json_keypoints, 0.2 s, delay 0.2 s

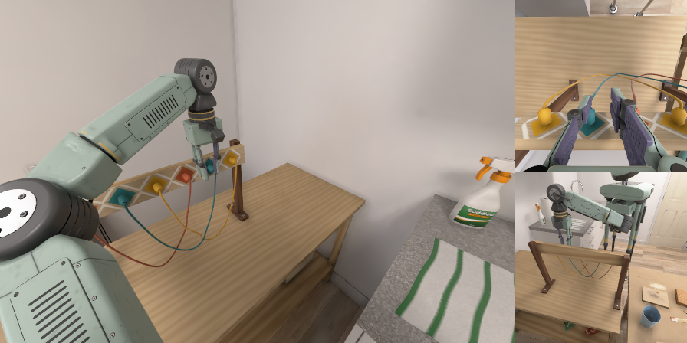R 732 -106 1079, 2 0 -100, -27 96 -1, 31. Base. Camera 240 -37 1359, 78 -35 -52, -41 -91 0
{"arm": {"points": [729.3, -106.3, 1198.6, 738.7, -131.0, 1078.8, 724.9, -81.6, 1078.5]}, "base": [0.0, 0.0, 0.000]}

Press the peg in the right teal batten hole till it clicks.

{"arm": {"points": [668.1, -112.8, 1208.9, 685.2, -148.3, 1089.3, 664.0, -74.7, 1089.0]}, "base": [-0.5, 0.0, -0.001]}
